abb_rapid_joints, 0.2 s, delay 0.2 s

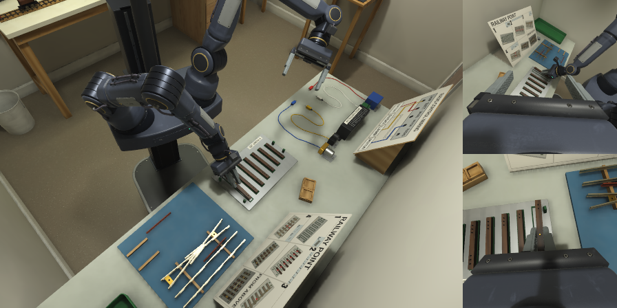R joints -35 68 6 107 58 -40 136, 460 103 58, 61 14 -78, 23 -97 0, 13. L joints 24 3 -27 94 44 90 78, 379 378 406, 47 -71 -52, -74 -64 20, 110. Torso joints 576. Base. Camera 842 -231 1015, -44 34 -83, 52 85 7
T_ROB_R: MoveAbsJ [-35.3,68.0,5.7,106.6,58.4,-40.0,136.2], vmax, fine, tool0;
T_ROB_R: g_MoveTo 12.9;
T_ROB_L: MoveAbsJ [23.8,3.0,-26.7,94.4,43.7,89.6,77.7], vmax, fine, tool0;
T_ROB_L: g_MoveTo 110.0;
Set_torso [576.4];
Set_base [0.0,0.0,0.0];

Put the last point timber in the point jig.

T_ROB_R: MoveAbsJ [-34.5,70.5,6.1,105.8,54.1,-40.3,138.0], vmax, fine, tool0;
T_ROB_R: g_MoveTo 0.0;
Set_base [-0.2,0.1,0.0];
